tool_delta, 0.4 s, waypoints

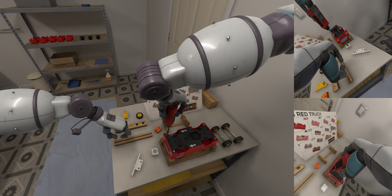R 102 398 350, -1 100 0, 87 1 50, 39, tips 16 26 153, 34 79 154, 9 90 155. L -142 548 326, 1 100 0, -99 1 -10, 4, tips 24 -41 134, 27 -76 136, 9 -54 93. Base. Camera 664, 0 66 76, 100 0 0

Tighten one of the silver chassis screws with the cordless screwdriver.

R500500499500500500485t512535491i498484495m499483495 L500500500500500500500t500500500i500500500m500500500 B500500500
